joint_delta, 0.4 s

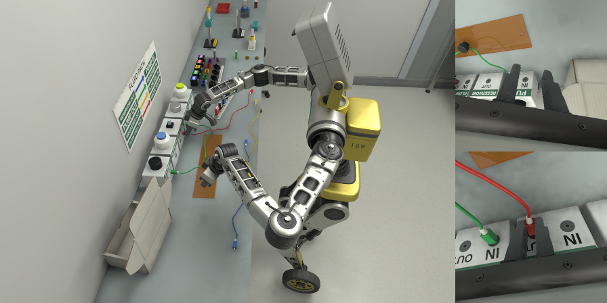R joints 80 14 -89 61 65 -65 44, 635 -71 50, 42 5 -90, -13 99 0, 13. L joints 96 74 -90 124 81 -73 34, 431 271 160, 41 -12 -90, 29 96 0, 32. Torso joints 414. Base. Camera 168 928 1047, 18 -66 -72, -97 -24 -3

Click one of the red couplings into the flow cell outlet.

R494472506435493535471487 L497495498490501502495500
